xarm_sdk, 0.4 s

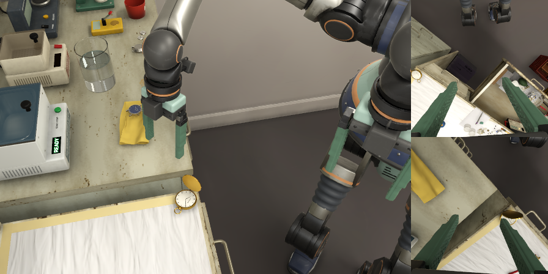R 407 -452 102, 11 -1 -99, 8 100 0, 74. L 404 -74 268, 0 0 -100, 0 100 0, 80. Camera 807 -77 751, -54 -36 -76, -55 83 -1
right.set_servo_cartesian([407.4, -452.1, 101.9, -179.9, 6.2, 175.6])
right.set_gripper_position(783)
left.set_servo_cartesian([404.1, -73.9, 267.9, 180.0, 0.0, -180.0])
left.set_gripper_position(850)

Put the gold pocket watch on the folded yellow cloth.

right.set_servo_cartesian([448.0, -380.9, 98.4, -180.1, 1.2, 180.2])
left.set_servo_cartesian([404.0, -73.7, 268.0, 180.0, 0.0, -180.0])
